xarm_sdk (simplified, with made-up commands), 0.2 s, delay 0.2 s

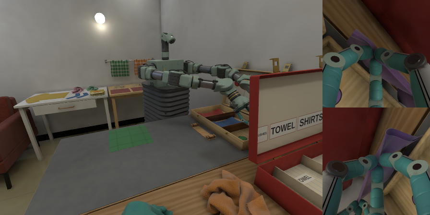R 804 -5 152, 77 2 -64, -60 36 -71, 6, tips 0 -6 146, 10 7 147, -11 8 147. L 840 153 152, 76 0 -64, 61 -34 72, 5, tips 0 6 145, 10 -7 147, -10 -7 147. Base. Camera 1101 -750 484, -79 51 -34, 55 83 -3
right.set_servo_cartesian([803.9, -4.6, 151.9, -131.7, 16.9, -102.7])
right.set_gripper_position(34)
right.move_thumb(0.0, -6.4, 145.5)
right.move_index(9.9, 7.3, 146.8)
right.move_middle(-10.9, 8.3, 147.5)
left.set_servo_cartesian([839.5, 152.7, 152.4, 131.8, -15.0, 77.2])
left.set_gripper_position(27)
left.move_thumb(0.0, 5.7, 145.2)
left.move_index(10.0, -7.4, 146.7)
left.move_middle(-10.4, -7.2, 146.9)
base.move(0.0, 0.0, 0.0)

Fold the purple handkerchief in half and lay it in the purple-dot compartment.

right.set_servo_cartesian([778.9, 0.0, 129.6, -139.4, 17.2, -103.0])
right.set_gripper_position(0)
right.move_thumb(0.0, -2.6, 143.5)
right.move_index(10.3, 5.4, 147.2)
right.move_middle(-10.0, 5.7, 147.2)
left.set_servo_cartesian([815.0, 157.9, 131.5, 139.0, -15.3, 77.3])
left.set_gripper_position(7)
left.move_thumb(0.0, 2.4, 143.9)
left.move_index(10.2, -6.1, 146.5)
left.move_middle(-9.9, -5.7, 146.5)
